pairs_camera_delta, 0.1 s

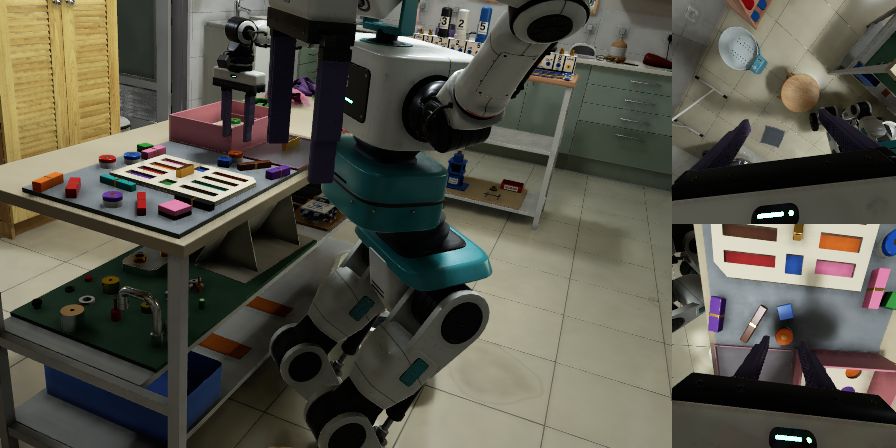R -257 -232 1593, -10 92 39, -88 -27 39, 54. L -41 -79 658, -10 92 38, -38 -39 84, 128. Base. Camera 508, 10 -92 -38

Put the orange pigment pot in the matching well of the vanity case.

R: position x=-1 y=+14 z=+5 rotation rx=-0.2 ry=-0.1 rz=+0.1 | L: position x=+0 y=+0 z=+0 | base forward=+0 left=+0 turn_left=+0.0
